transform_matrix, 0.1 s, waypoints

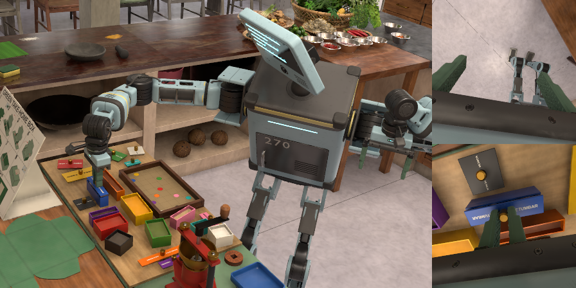R 494 -557 875, -1 0 -100, -60 -80 0, 13. L 355 306 1103, 1 0 -100, 0 -100 0, 110. Base. Camera 1802 228 1875, -84 -25 -48, -33 94 9
right matrix: 0.799 -0.602 -0.010 0.494 -0.602 -0.799 0.002 -0.557 -0.009 0.004 -1.000 0.875; gripper: 0.013
left matrix: 1.000 0.002 0.008 0.355 0.002 -1.000 -0.003 0.306 0.008 0.003 -1.000 1.103; gripper: 0.110
base: 0.000 0.000 0.000

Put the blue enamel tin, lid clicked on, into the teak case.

right matrix: 0.801 -0.598 -0.016 0.494 -0.598 -0.801 -0.005 -0.557 -0.009 0.013 -1.000 0.857; gripper: 0.000
left matrix: 1.000 0.001 -0.001 0.356 0.001 -1.000 0.000 0.305 -0.001 0.000 -1.000 1.104
